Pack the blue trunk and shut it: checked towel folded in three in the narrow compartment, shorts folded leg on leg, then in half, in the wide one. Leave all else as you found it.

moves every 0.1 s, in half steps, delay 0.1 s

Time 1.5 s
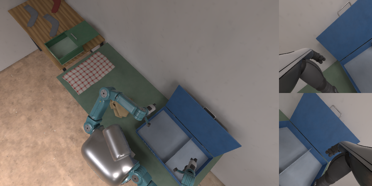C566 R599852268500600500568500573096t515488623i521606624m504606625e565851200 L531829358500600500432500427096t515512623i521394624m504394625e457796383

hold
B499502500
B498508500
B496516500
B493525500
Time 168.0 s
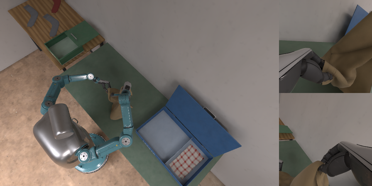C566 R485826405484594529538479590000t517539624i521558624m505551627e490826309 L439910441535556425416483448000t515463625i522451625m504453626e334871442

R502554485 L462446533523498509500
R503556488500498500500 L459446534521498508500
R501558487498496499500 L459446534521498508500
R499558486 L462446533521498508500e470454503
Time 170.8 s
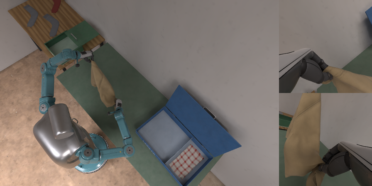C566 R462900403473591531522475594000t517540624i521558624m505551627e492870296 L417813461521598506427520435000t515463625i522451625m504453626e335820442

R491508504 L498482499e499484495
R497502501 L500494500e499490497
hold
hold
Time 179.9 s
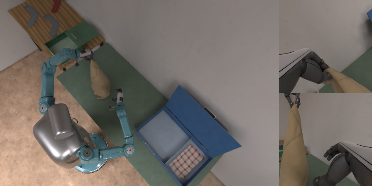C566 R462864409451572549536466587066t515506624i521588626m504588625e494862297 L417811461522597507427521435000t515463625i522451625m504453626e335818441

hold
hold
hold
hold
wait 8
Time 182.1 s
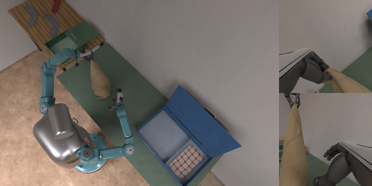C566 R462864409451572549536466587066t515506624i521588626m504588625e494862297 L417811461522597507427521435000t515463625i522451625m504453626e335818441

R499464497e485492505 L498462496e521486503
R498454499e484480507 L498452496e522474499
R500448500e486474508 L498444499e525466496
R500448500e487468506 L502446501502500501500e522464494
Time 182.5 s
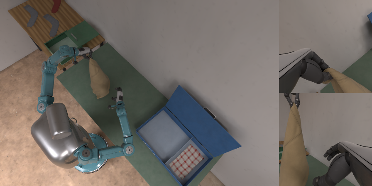C566 R462854409451572549536465587066t515506624i521588626m504588625e491858298 L417801460522597507427521435000t515463625i522451625m504453626e340813441

R500456500e489468503 L503454499e514464497
R500460500e489470503 L500460500e509466496
R500460500e489470503 L498458499e509466496
R500460500e490468501 L500460500e509466496
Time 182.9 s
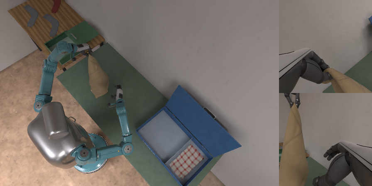C566 R462844409451572549536466587066t515506624i521588626m504588625e489851299 L417792460521597508427521435000t515463625i522451625m504453626e342805440

R500460500e489468503 L500458500e509466496
R500460500e489468503 L500460500e511466497
R500460500e489468503 L502458501e512466495
R502462501e488472505 L502460501e514468497
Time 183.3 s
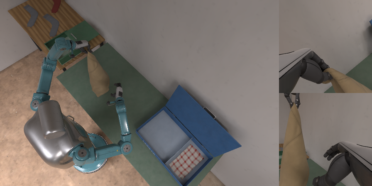C566 R462836409451572549536466587066t515506624i521588626m504588625e486844300 L417783461521597508427521435000t515463625i522451625m504453626e345798439

R502468501e486476503 L500466500e513474498
R500482500e487488502 L500480500e512486500
Re492500502 Le509500501
L502500501
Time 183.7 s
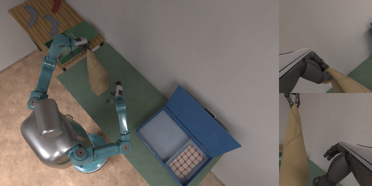C566 R462832409451572549536466587066t515506624i521588626m504588625e484841300 L417779461521597508427521435000t515463625i522451625m504453626e347795439

hold
hold
hold
hold
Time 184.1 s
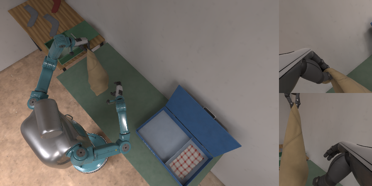C566 R462832409451572549536466587066t515506624i521588626m504588625e484841301 L417779461521597508427521435000t515463625i522451625m504453626e347796439

hold
hold
L499498497498500499500
hold
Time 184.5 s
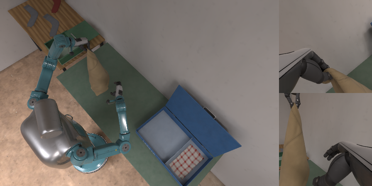C566 R462832409451572549536466587066t515506624i521588626m504588625e484841301 L417779461521597508427521435000t515463625i522451625m504453626e347796439

hold
hold
hold
L500498500
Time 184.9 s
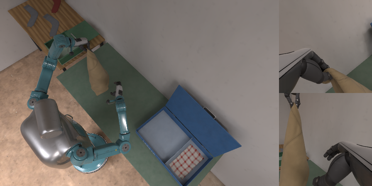C566 R462832409451572549536466587066t515506624i521588626m504588625e484841301 L417779461522597507427521435000t515463625i522451625m504453626e347796439

hold
hold
hold
hold
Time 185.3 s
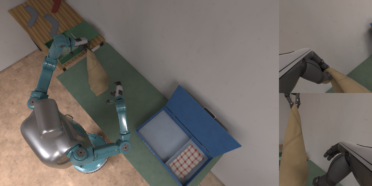C566 R462831409451572549536466587066t515506624i521588626m504588625e484841301 L417779461522597507427521435000t515463625i522451625m504453626e347796439

hold
hold
hold
hold
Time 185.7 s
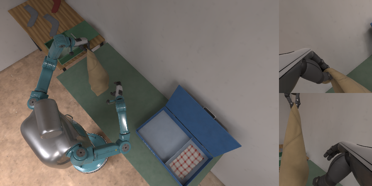C566 R462831409451572549536466587066t515506624i521588626m504588625e484841301 L417779461522597507427521435000t515463625i522451625m504453626e347796439

hold
hold
hold
hold
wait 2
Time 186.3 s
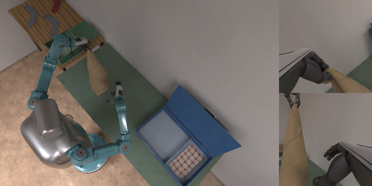C566 R462831409451572549536466587066t515506624i521588626m504588625e484841301 L417779461522597507427521435000t515463625i522451625m504453626e347796439

hold
hold
hold
hold
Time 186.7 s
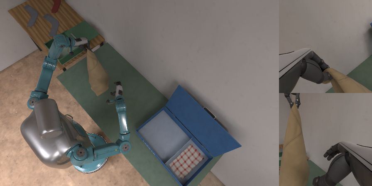C566 R462831409451572549536466587066t515506624i521588626m504588625e484841301 L417779461522597507427521435000t515463625i522451625m504453626e347796439

hold
hold
hold
hold
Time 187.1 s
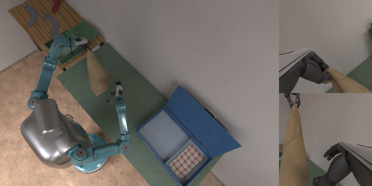C566 R462831409451572549536466587066t515506624i521588626m504588625e484841301 L417779461522597507427521435000t515463625i522451625m504453626e347796439

hold
hold
hold
hold
R501504498 L500500500502506501500
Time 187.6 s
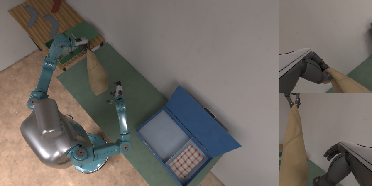C566 R462831409451572549536466587066t515506624i521588626m504588625e484841301 L417779461522597507427521435000t515463625i522451625m504453626e347796439

R499508497499500502500 L499502497504514500500
R499512497 L500504496504524500500
R499514497501500503500 L500506496505530499500
R500514496 L500508496507530500500
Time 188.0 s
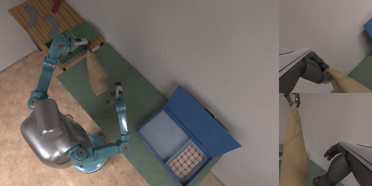C566 R462834408450571549537466587066t515506624i521588626m504588625e483843300 L418780460523597507418523448000t515463625i522451625m504453626e346798440

R499514495501498503500 L500508496507530500500
R499514495 L500506496508532502500
R499516497501500503500 L500506496509532501500
R499516497500500504500 L501506494509530501500
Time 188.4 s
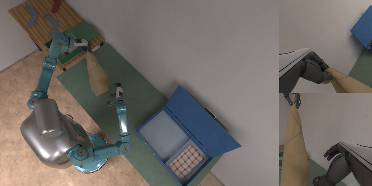C566 R462837407449570549537466587066t515506624i521588626m504588625e483845298 L418782459524597508408525469000t515463625i522451625m504453626e345800440

R498516496 L499508495509530501500
R499514495 L501506494509530501500
R499514495499498502500 L501506494511530502500
R498514496501498503500 L501506494511530502500
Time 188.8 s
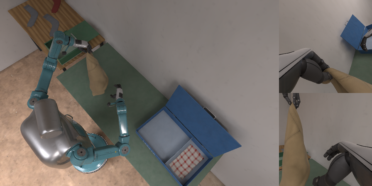C566 R461840406447570548537468587066t515506624i521588626m504588625e482847296 L418783458525596510404526492000t515463625i522451625m504453626e345802441

R499516497501500503500 L500506496511530502500
R498516496501500503500 L500506496511530502500
R498514496 L500506493512530503500
R498514496498498503500 L500508493512530503500
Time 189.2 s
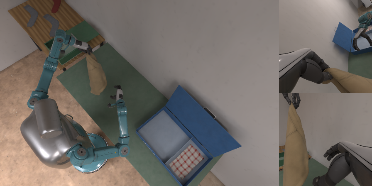C566 R461843406446568549537468587066t515506624i521588626m504588625e482849295 L418785457527596513404525516000t515463625i522451625m504453626e346802440

R498514496 L500508496512530503500
R498516499501500503500 L500508496512530503500
R498514499501500503500 L501506494513528501500
R498514496 L500506493513528501500
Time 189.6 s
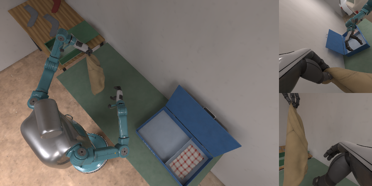C566 R460846405444567548537469587066t515506624i521588626m504588625e481850294 L418787456529595516410521539000t515463625i522451625m504453626e348802440

R498514496501500503500 L499506495513528501500
R498516496500498504500 L499506495513528501500
R499514497 L501506494515528502500
R499514497499500502500 L501506494515528502500
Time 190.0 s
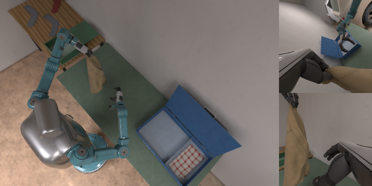C566 R460849405442566547537470588066t515506624i521588626m504588625e480852293 L418789455532593519420515559000t515463625i522451625m504453626e350802440

R497514498 L500506493515528502500t504466484e498486499
R497514498501500503500 L499506495515528502500
R497514498501498503500 L499506495518526501500e496486500
R498514499498498503500 L501506494518526501500
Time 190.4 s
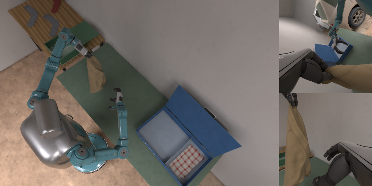C566 R459852404441565547538471588066t515506624i521588626m504588625e479853292 L419790454535591524434506575000t515463625i522451625m504453626e350800439

R499514497 L499506495518526501500e496486500
R497512498501500503500 L499508495518528501500
R497512498501500503500 L499506495518526501500e497490498
R497512498 L501506494518526501500e492486498
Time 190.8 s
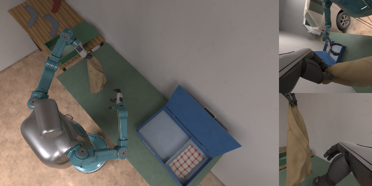C566 R458855404439564547538472588066t515506624i521588626m504588625e479855291 L419792453540587528450495586000t515463625i522451625m504453626e349798439

R497514498499500502500 L500506496518526501500
R497512498 L499506495518526501500
R497514498501498503500 L499508495518526501500e494492499
R497514498500498504500 L499508495519526500500e488490500
